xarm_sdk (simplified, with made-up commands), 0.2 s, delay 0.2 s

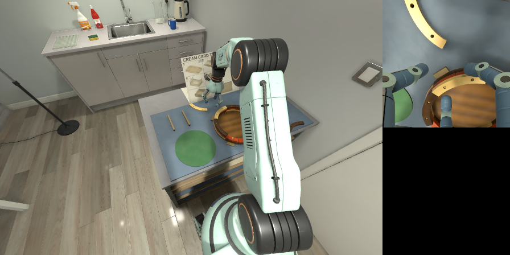R 577 -177 121, 0 1 -100, -34 -94 -1, 60, tips 0 -38 147, 33 19 147, -33 19 146. Base. Head -22 53. Camera 38 182 696, 56 -23 -80, -37 -93 0
arm.set_servo_cartesian([577.2, -177.4, 121.1, -179.4, 0.5, -19.6])
arm.set_gripper_position(356)
arm.move_thumb(0.0, -37.8, 146.6)
arm.move_index(32.7, 18.8, 146.7)
arm.move_middle(-32.6, 19.1, 146.4)
base.move(0.0, 0.0, 0.0)
head.move(-22.0, 53.0)

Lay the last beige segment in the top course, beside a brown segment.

arm.set_servo_cartesian([625.6, -138.2, 109.9, -179.4, -0.1, 21.5])
arm.set_gripper_position(358)
arm.move_thumb(0.0, -37.9, 146.5)
arm.move_index(33.1, 19.0, 146.5)
arm.move_middle(-32.9, 19.3, 146.2)
base.move(0.0, -0.1, 0.0)
